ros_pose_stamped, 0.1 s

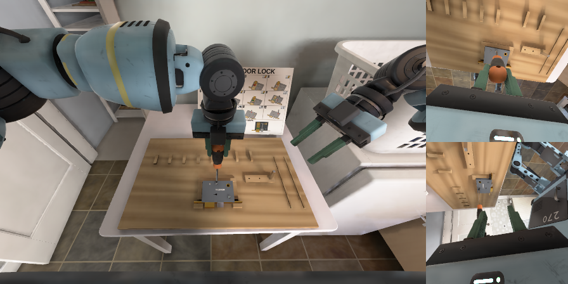R 423 -213 1006, -23 63 -74, -94 -35 0, 46. L 455 -13 961, 1 -1 -100, -5 -100 1, 32. Base. Head 0 48. Camera 203 0 1277, 67 0 -74, 0 -100 0
right_pose: {position: {x: 0.4232, y: -0.2125, z: 1.0061}, orientation: {x: -0.766, y: 0.533, z: 0.293, w: 0.207}}
right_gripper: {position: 0.0457}
left_pose: {position: {x: 0.4553, y: -0.0132, z: 0.9606}, orientation: {x: 1.000, y: -0.025, z: 0.005, w: 0.004}}
left_gripper: {position: 0.0323}
base: {forward: 0.0000, left: 0.0000, turn_left: 0.000}
head: {pan: -0.001, tilt: 0.838}

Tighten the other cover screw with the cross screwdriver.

right_pose: {position: {x: 0.4237, y: -0.2126, z: 1.0058}, orientation: {x: -0.766, y: 0.534, z: 0.293, w: 0.206}}
left_pose: {position: {x: 0.4553, y: -0.0142, z: 0.9565}, orientation: {x: 0.958, y: -0.287, z: 0.004, w: 0.001}}
left_gripper: {position: 0.0198}
base: {forward: -0.0001, left: -0.0001, turn_left: 0.000}
head: {pan: 0.000, tilt: 0.838}
